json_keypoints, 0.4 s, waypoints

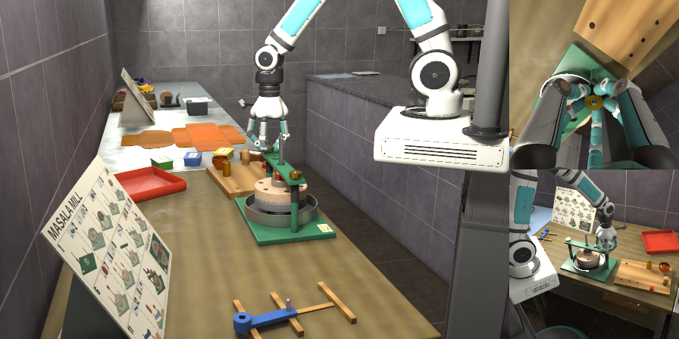R 483 38 1022, 0 0 -100, -94 -35 0, 28, tips 0 -22 145, 18 -12 144, 15 15 145, -8 21 145, -21 -8 146. Base. Camera 11 1288 1375, 37 -88 -30, -92 -38 -1
{"arm": {"points": [483.2, 37.8, 1142.4, 506.0, 46.4, 1022.5, 460.7, 29.6, 1022.4], "thumb": [0.0, -22.5, 145.5], "index": [18.2, -12.1, 144.4], "middle": [15.5, 15.3, 145.0], "ring": [-8.4, 20.6, 145.1], "little": [-21.1, -8.0, 145.7]}, "base": [0.0, 0.0, 0.000]}

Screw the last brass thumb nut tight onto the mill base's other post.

{"arm": {"points": [483.1, 38.2, 1152.3, 512.4, 49.2, 1032.4, 454.0, 27.5, 1032.3], "thumb": [0.0, -29.4, 146.4], "index": [27.6, -10.0, 146.5], "middle": [17.6, 22.9, 145.9], "ring": [-16.2, 23.9, 146.0], "little": [-28.4, -9.4, 146.1]}, "base": [0.1, 0.0, 0.000]}
